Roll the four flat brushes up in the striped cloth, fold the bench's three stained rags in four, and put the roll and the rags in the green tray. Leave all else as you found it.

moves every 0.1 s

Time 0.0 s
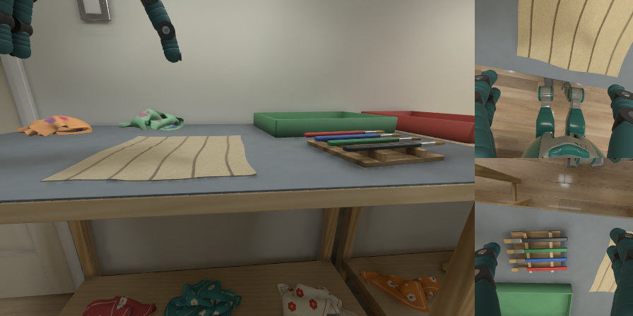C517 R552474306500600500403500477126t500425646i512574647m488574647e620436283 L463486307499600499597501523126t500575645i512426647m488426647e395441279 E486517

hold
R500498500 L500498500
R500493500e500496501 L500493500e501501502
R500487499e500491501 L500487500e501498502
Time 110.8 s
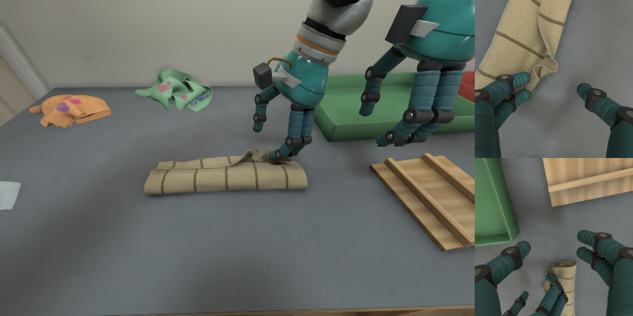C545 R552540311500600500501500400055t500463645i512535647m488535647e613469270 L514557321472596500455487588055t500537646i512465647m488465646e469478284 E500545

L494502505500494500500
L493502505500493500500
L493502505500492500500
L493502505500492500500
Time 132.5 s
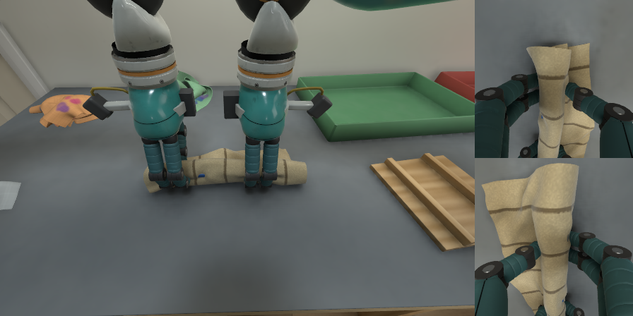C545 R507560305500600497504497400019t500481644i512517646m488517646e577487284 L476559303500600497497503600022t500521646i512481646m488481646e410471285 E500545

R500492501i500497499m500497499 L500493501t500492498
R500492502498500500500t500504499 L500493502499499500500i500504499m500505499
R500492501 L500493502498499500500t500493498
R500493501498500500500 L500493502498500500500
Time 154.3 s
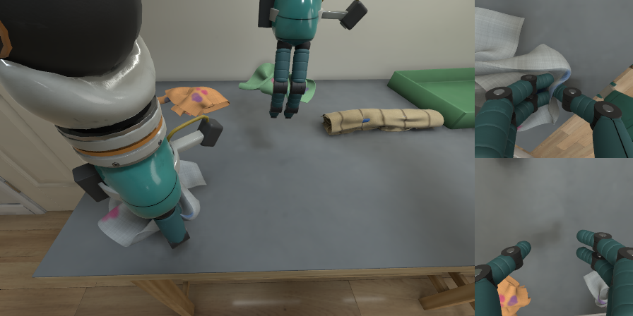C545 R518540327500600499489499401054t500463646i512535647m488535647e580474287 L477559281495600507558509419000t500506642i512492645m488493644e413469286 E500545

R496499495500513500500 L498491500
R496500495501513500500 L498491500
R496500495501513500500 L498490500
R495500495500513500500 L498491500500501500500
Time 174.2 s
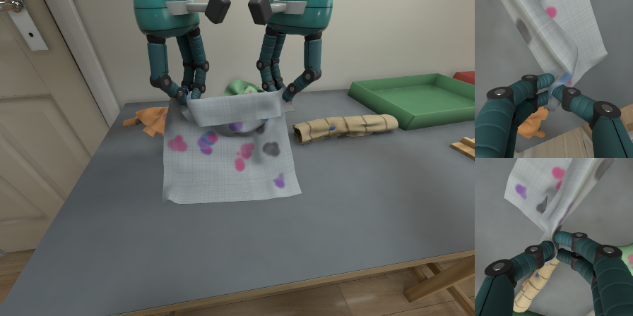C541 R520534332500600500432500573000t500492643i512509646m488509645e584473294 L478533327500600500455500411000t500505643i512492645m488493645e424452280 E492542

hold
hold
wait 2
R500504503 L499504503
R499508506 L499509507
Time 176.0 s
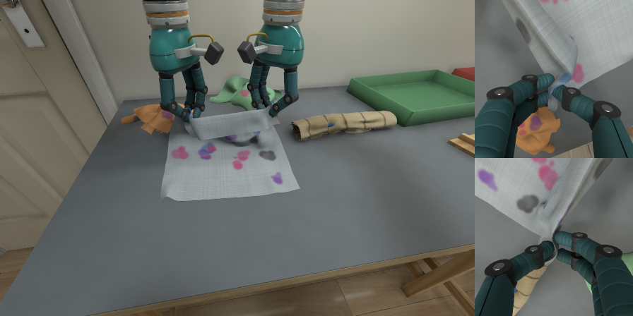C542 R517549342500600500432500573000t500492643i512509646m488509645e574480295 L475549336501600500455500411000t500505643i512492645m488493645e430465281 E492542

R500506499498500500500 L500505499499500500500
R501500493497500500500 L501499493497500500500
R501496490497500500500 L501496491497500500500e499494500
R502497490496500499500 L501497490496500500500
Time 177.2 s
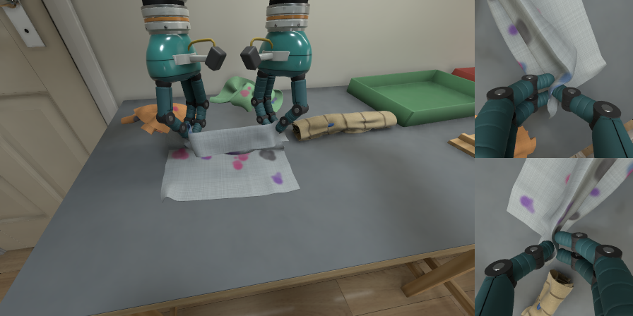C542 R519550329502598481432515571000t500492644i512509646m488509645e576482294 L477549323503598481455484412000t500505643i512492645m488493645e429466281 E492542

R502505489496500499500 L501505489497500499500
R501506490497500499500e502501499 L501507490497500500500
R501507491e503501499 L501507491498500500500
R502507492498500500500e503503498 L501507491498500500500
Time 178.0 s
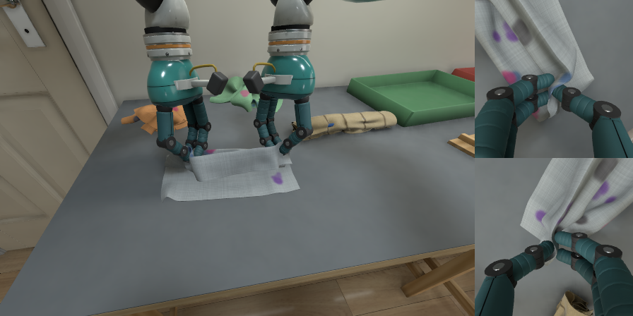C542 R520556320503597475432520570000t500492644i512509646m488509645e578486293 L478556314504597475454480414000t500505643i512492645m488493645e427469281 E492542

R501504495499500500500 L501504495
L500501498499500500500
hold
L500500500
L500500501
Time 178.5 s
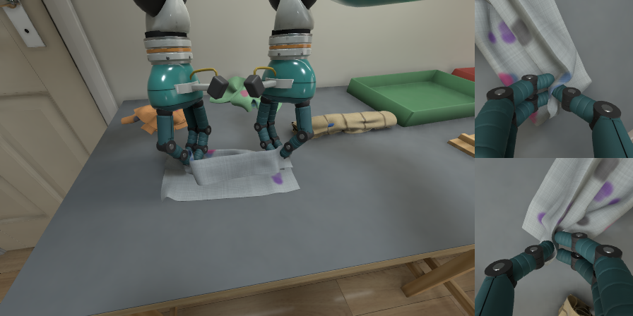C542 R520556319503597474432521570000t500492644i512509646m488509645e579486293 L478556314504597474454479414000t500505643i512492645m488493645e427470280 E492542

R500496503502500500500 L499496504502500500500
R499492507504500500500 L499492507504500501500
R499490509505500500500 L498490508505500501500
R499491509504500501500 L498491508505500501500
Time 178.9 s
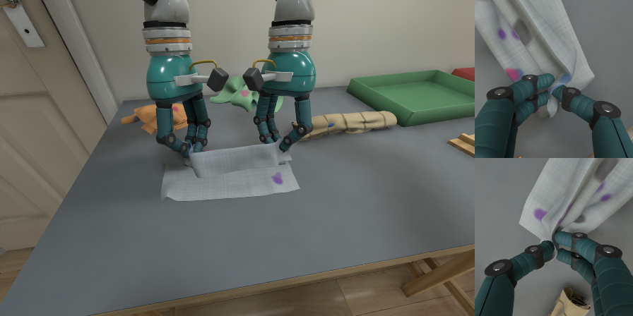C542 R520554322503598479432517571000t500492644i512509646m488509645e579485293 L478553316503598479454483413000t500505643i512492645m488493645e426467280 E492542

R499491509504500501500 L499491509504500500500
R499490508505500501500 L499491509504500500500
R498491508505500501500 L498491508505500501500
R498491508504500500500 L498490508505500501500
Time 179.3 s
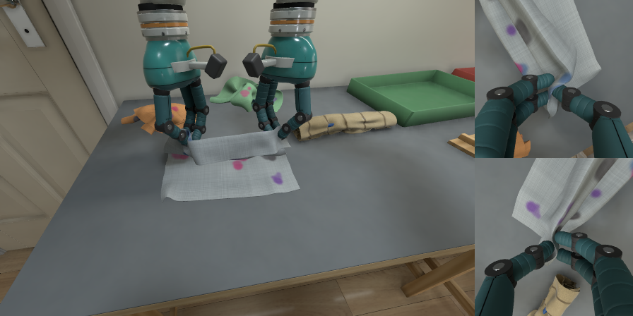C542 R519550326502599486432511572000t500492644i512509646m488509645e580482293 L477550320502599486455488412000t500505643i512492645m488493645e426464280 E492542

R499491508504500500500 L498491508504500501500
R499491509505500501500 L498491509505500501500
R498495511505500501500 L498495510505500501500
R498498512505500501500 L498498511505500500500
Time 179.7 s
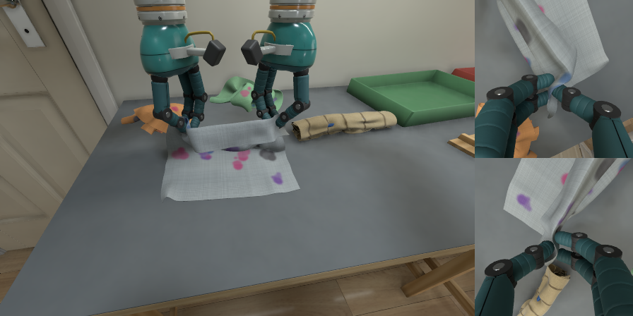C542 R518546330501600493432506573000t500492644i512509646m488509645e580480294 L477546324501600493455494411000t500505643i512492645m488493645e425461280 E492542

R498500512506500501500 L498500512506500501500
R498499512506500501500 L498500513506500501500
R498500512506500501500 L498500512506500501500
R498500512506500501500 L497500512506500501500e502496501
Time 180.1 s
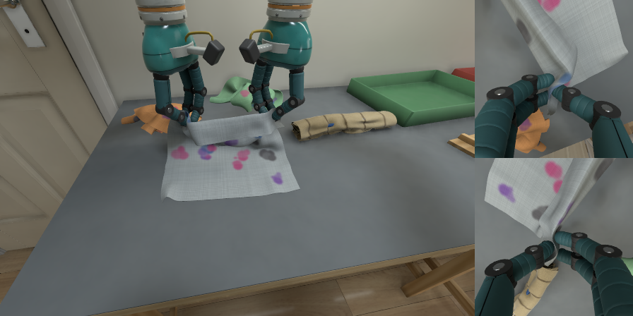C542 R517546336499600501432499573000t500492643i512509646m488509645e580480294 L476546330500600502455501411000t500505643i512492645m488493645e425461280 E492542

R498500512506500500500 L498499513506500501500e503495501
R498500512505500500500 L498500512505500501500
R498504510505500501500 L498504510505500501500
R499507508505500501500 L499507508504500500500
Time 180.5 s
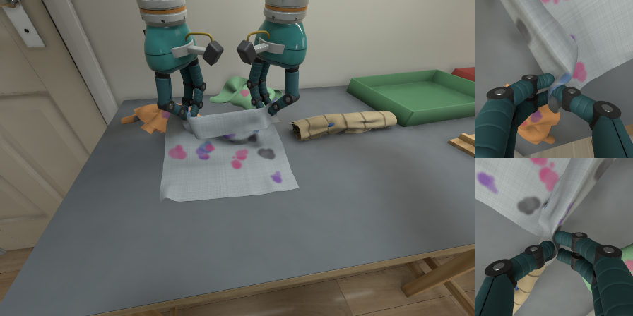C542 R516547341499600509432492573000t500492643i512509646m488509645e579480294 L475547335498600510455508411000t500505643i512492645m488493645e427460281 E492542

R500508507504500501500 L499508506504500500500
R499508507504500501500 L499508506504500501500
R499508506504500500500 L499508507504500501500
R499508506504500500500 L499508507504500501500
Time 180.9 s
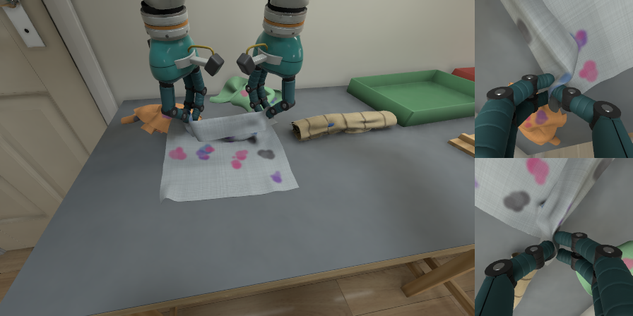C542 R516550344498599515432487572000t500492643i512509646m488509645e579482294 L474550338498599515455513412000t500505643i512492645m488493645e427462281 E492542

R499508507504500501500e500501500 L499508507504500500500
R499508506504500501500 L499508506504500500500
R500506502504500501500 L499507502504500501500
R500505496504500501500 L500505497504500501500
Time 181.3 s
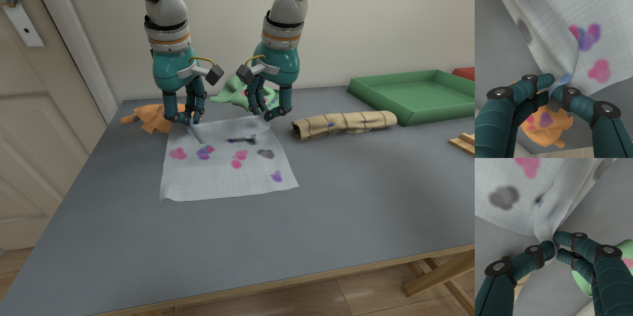C542 R516554346497598521432482571000t500492643i512509646m488509645e579483294 L474553341497598521455517413000t500505643i512493645m488493645e428463281 E492542

R501505494504500501500 L501505494504500501500
R501505493 L501505493503500500500
R502504492500500500500 L501503492500500500500m500512495
R502501491498500499500 L501500491498501500500
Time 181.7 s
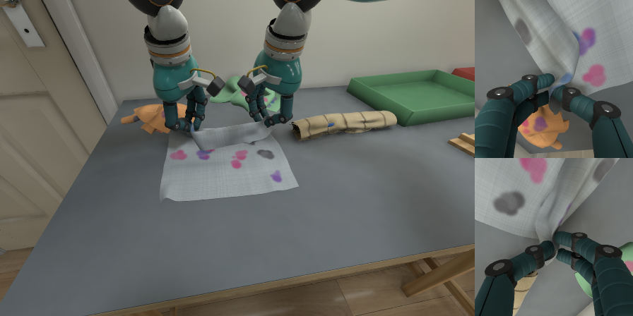C542 R516555343496597525432479571000t500492643i512509646m488509645e582484293 L474555338496597525455520413000t500505643i512493645m488493645e427462281 E492542

R502500490496500499500 L502499490496500499500
R502499490496500499500 L502500489496500499500t500485492
R502500489496500499500 L501500489496500499500
R502500489496500499500 L501500489496500500500
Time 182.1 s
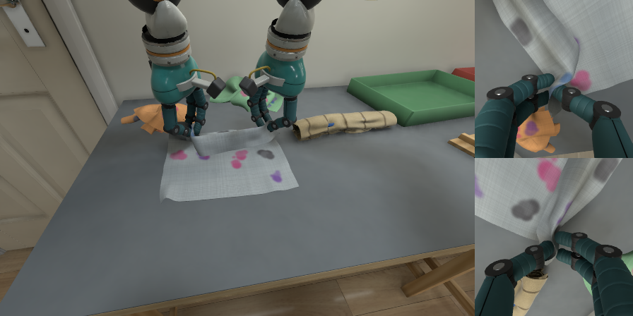C542 R517555339498598519432484571000t500492643i512509646m488509645e583484292 L475555333498598519455516412000t500505643i512493645m488493645e425462281 E492542

R501500490496500500500 L501500489495500500500
R502500490495500500500 L502500490495500499500
R502500491492500499500 L501500492492500499500
R501501493488500498500 L500501493488500498500
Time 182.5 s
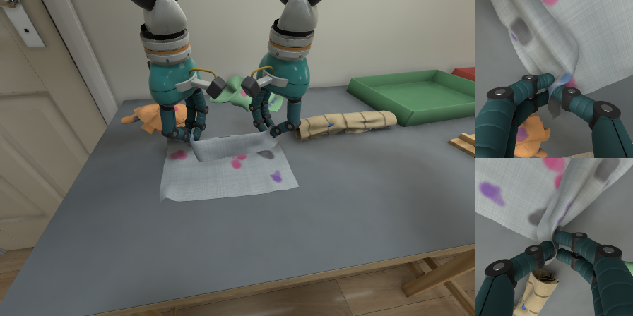C542 R518555334498599511432491572000t500492643i512509646m488509645e583484292 L476555328498599511455509411000t500505643i512492645m488493645e425462281 E492542

R501502495486500497500 L500502493486500498500
R501502495486500497500 L501502493486500498500
R501501494487500498500 L501502494486500498500
R501501494488500498500 L501502494487500498500
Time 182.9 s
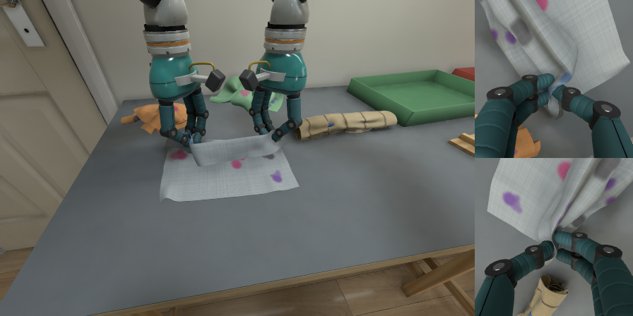C542 R518556331502599490432508573000t500492644i512509646m488509645e577485294 L476556325502599489455491411000t500505643i512492645m488493645e428468281 E492542

R500501496492500499500 L501501496
R500500499 L500501499498500500500
hold
hold
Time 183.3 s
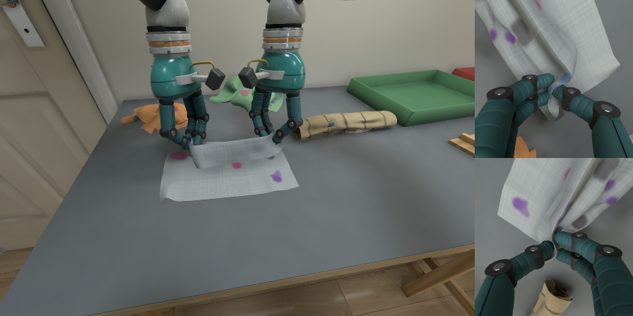C542 R518556330502598483432514572000t500492644i512509646m488509645e574485294 L476556324503598483455486412000t500505643i512492645m488493645e430470281 E492542

hold
hold
hold
R501500500
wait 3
R500503502 L500502499
R500506504501500500500 L500505498501500500500
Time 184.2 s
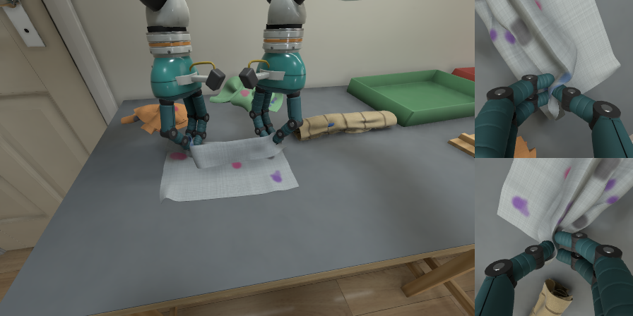C542 R518557330502599483432514572000t500492644i512509646m488509645e574486294 L477556324502599483455486412000t500505643i512492645m488493645e430470281 E492542

R500507505502500500500 L500507498502500500500
R500507505 L499507498
R499507504501500500500 L500506498501500500500
R499507504502500501500 L500506498502500500500
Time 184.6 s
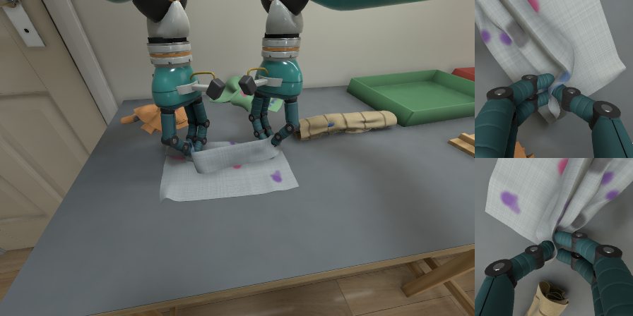C542 R518560332502599485432513572000t500492644i512509646m488509645e573487294 L477559323503599485455488412000t500505643i512492645m488493645e429471281 E492542

R500505502506500502500 L499505499506500500500
R501504500509500504500 L499505499509500499500
R502504499510500505500e520499496 L500503499511500499500
R502504499510500505500 L500503499511500499500
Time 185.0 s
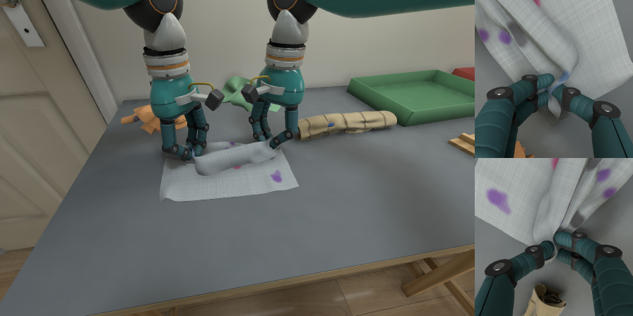C542 R518562333497600496432501573000t500492644i512509646m488509645e579488292 L476562323503600497455499411000t500505643i512492645m488493645e425469280 E492542

R501504500510500504500 L500503499511500498500e490489498
R501505500509500504500 L499505498510500498500
R501503499506500503500t500511494i500489495m500491496 L499502499506500499500t500490495i500509496m500509496
Rt500501500i500498499m500499500 L499501498502500500500t500502500i500500499m500499500
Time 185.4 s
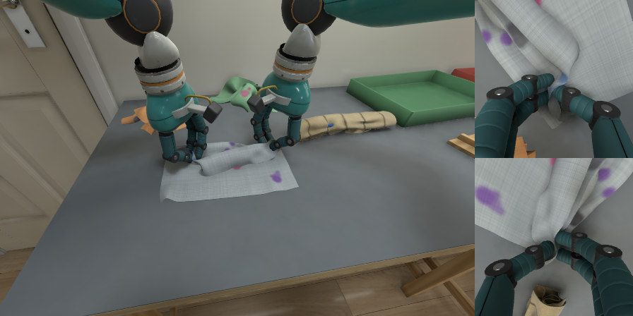C542 R518563333492599509432488572000t500492643i512509646m488509645e585488290 L476563323506599511455512411000t500505643i512492645m488493645e421466279 E492542

R501503500500500501500t500494502i500504501m500504502 L499501499501500500500t500509502i500494501m500494501
R501502499500500501500t500490502i500507500m500507501 L499500499t500511503i500493502m500492502
Rt500488503i500508501m500509501 Lt500515503i500491502m500490502
R501502498501500500500t500488502m500505500 L500500498501500499500t500514503i500493501m500494501
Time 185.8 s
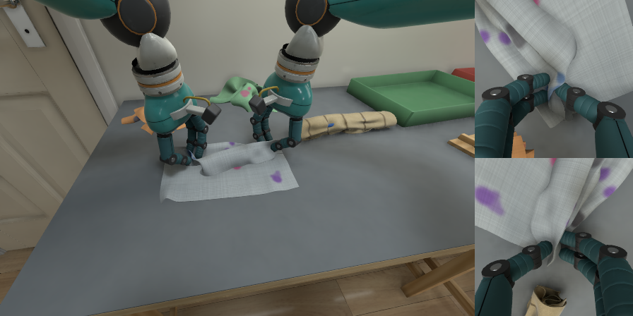C542 R518563333491599510432486572009t500489643i512515646m488515646e586489290 L476563322506599512455513411008t500511644i512486647m488486646e420465279 E492542

R500501498t500484503i500506500m500505500 L500500498t500516502i500493500m500494500
Rt500484503i500503500m500503500 Lt500514502i500497500
R499501498t500482503i500504500m500505500 L500500499t500516502i500495500m500495500
R499502497500500501500t500483502i500504500m500505500 Lt500515501i500496500m500495500
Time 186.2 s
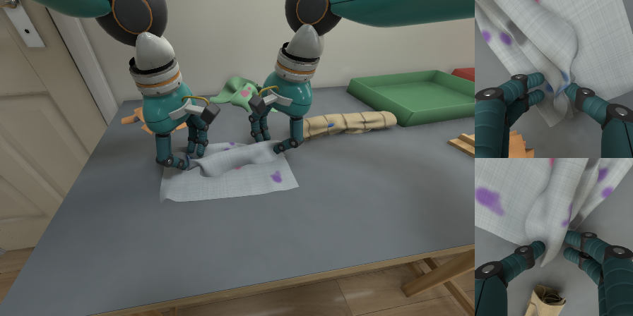C542 R518562333491599511432486572023t500480644i512520647m488520647e587488290 L476562322507599513456515412025t500523645i512480647m488481646e419464279 E492542

R498502497t500482502i500505500m500505500 L500500499t500515501i500495500m500494500
R499502497t500483501i500505500m500505500 L500500499501500500500t500514501i500495500m500494500
R499502497t500483501i500505500m500505500 Lt500512501i500495500m500495500
R499502497t500483501i500506500m500506500 L500501499t500512500i500493500m500494500
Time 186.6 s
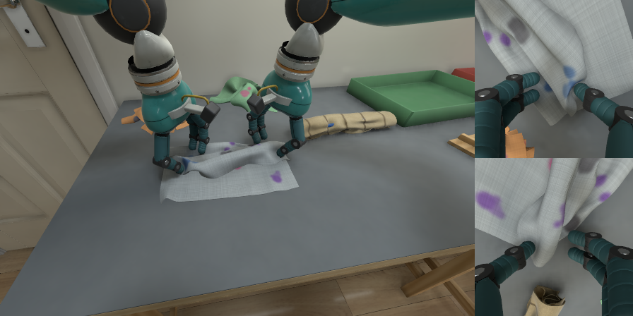C542 R517562332490599511432485572041t500467645i512525647m488525647e587488290 L476562322507599514456515412042t500534645i512475647m488474647e419464279 E492542

R498502497t500486500i500505500m500505500 L500501499i500495500
R498502497t500489501 L500501499t500507501
R499502498500500501500t500493501 L500501499t500504501i500502500m500502500
Rt500497501 Lt500490499i500509498m500509498
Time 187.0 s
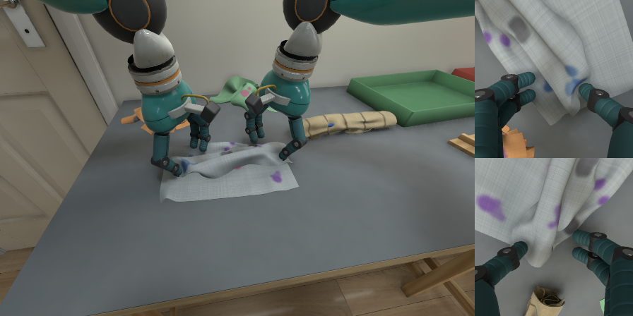C542 R516562332489599511432484572054t500459645i512530647m488530647e587488290 L476561321507599514456515412051t500539645i512470647m488470647e419464279 E492542

Rt500499501 L500501499t500481496i500515496m500515496
R500503498t500501501 Lt500476494i500517495m500516495
Rt500502501 Lt500483496i500512497m500512497
Rt500503501 Lt500508503i500487503m500487503
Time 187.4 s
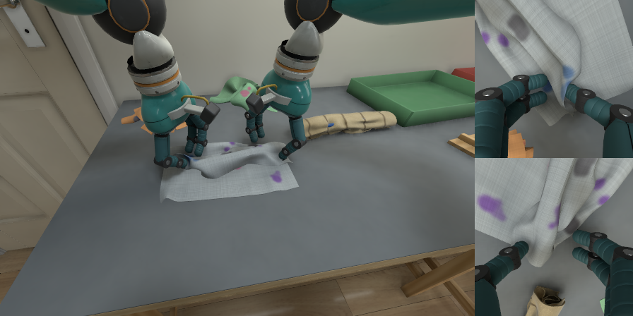C542 R517561332489599511432485572052t500461646i512530647m488530647e587488290 L476562321507599514456515412014t500518641i512486643m488486642e419464279 E492542

Rt500504501
Rt500505500 L501500501
Rt500506500
Rt500507500
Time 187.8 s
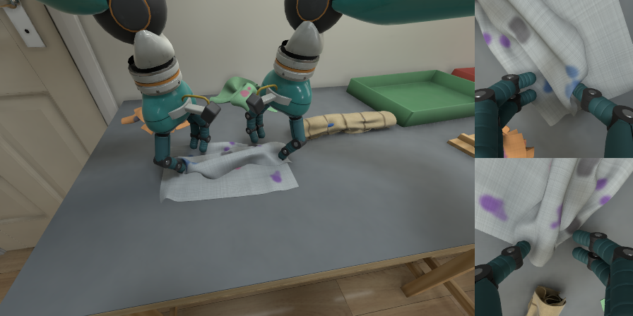C542 R517562331490599511432485572050t500463646i512530647m488530647e587488290 L476562321507599514456515412043t500531645i512471647m488471646e419464279 E492542

Rt500507500
Rt500506500
Rt500505499
Rt500504499
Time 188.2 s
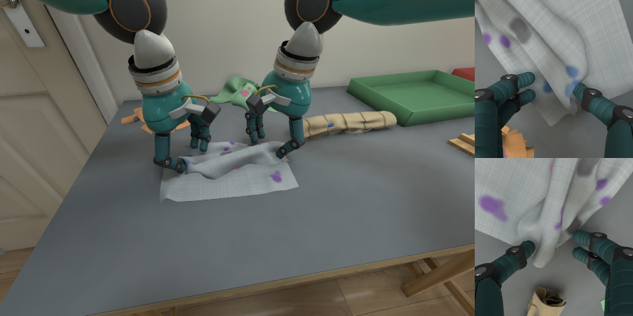C542 R517562331489599511432485572044t500469646i512530647m488530647e587488290 L476562321507599514456515412044t500531645i512470647m488470646e419464279 E492542

hold
hold
R499502497 L499500497
R500502494t500501500 L498500494
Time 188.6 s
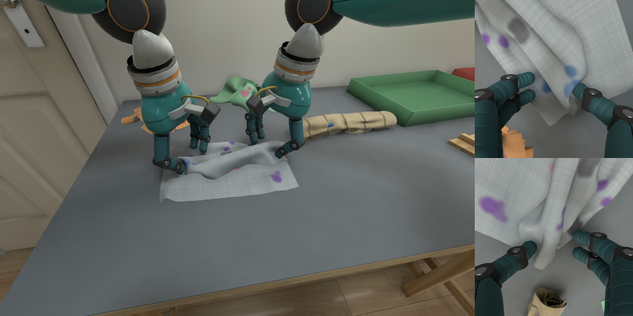C542 R517562331489599511432484572041t500472645i512530647m488530647e587488290 L476561320507599514456515412044t500531645i512470647m488470646e419464279 E492542

R500502492 L498501493501500499500
R500501492t500498500 L498501493
R500501492t500496501 L498501492
R500501492t500495501 L498501493
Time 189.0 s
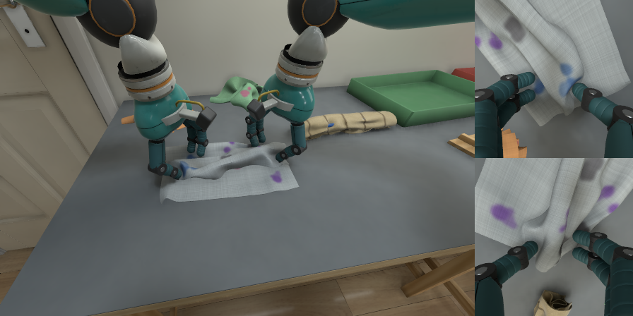C542 R517562328489599511432484572041t500472645i512530647m488530647e589489289 L475562317508599515456517412044t500531645i512470647m488470646e417463278 E492542

R500501492501500501500t500495501 L498501493
R501502492t500495501 L498501493
R501502492t500495501 L498500493
R500502492t500494501 L498500493501500500500
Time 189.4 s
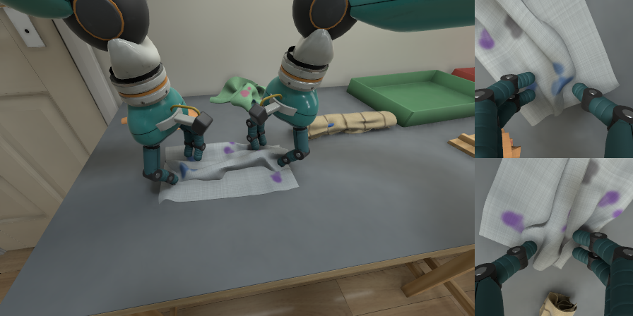C542 R517562325488598513432483572042t500471645i512530647m488530647e591489288 L474562314508599515456517412044t500531645i512470647m488470646e415462277 E492542

R500502492 L498500493
R501503492t500494501 L498500494
Rt500494501 L499500496
hold
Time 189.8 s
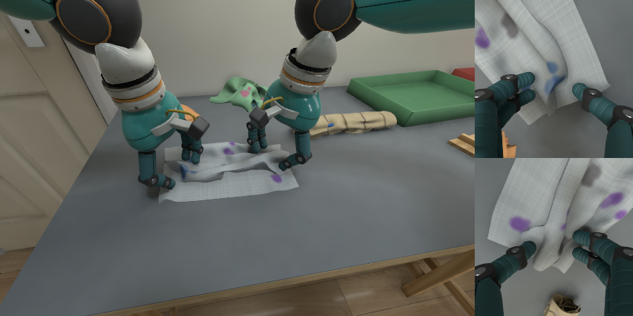C542 R517562323488598513432483572043t500470645i512530647m488530647e592489288 L474562312508598516456517412044t500531645i512470647m488470646e414461277 E492542

Rt500493501
hold
L500500501
Rt500492501 L501497503501501499500
L503493504502501499500t500501500
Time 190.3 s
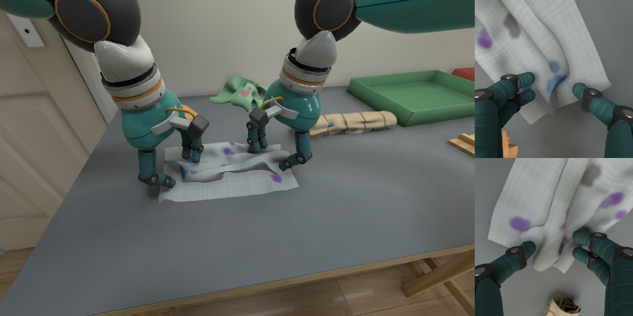C542 R517562323488599513432483572044t500469645i512530647m488530647e592489288 L474561313508598516455518412044t500531645i512470647m488470646e413461277 E492542

L503491505502500499500
L503492506502500499500
L504495509
L505498511
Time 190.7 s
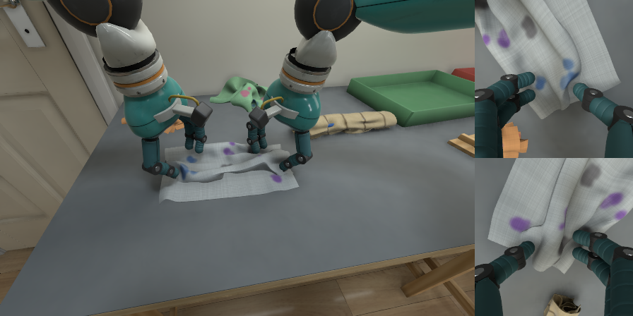C542 R517562323488599513432483572045t500468645i512530647m488530647e592489288 L476558316510598519455521413045t500532645i512470647m488470646e414460277 E492542

L506499511
Rt500493502 L505500511
L503502507
L501505503
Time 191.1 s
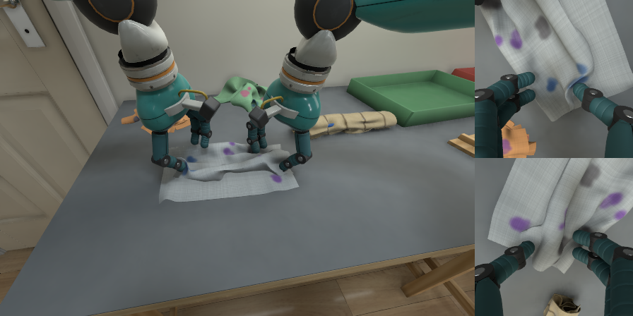C542 R517562323488599513432483572045t500468646i512530647m488530647e592489288 L477558320509598518455521413045t500532645i512470647m488470646e417461278 E492542

L500506501
L500506501
L500505501
R501503498 L500505500
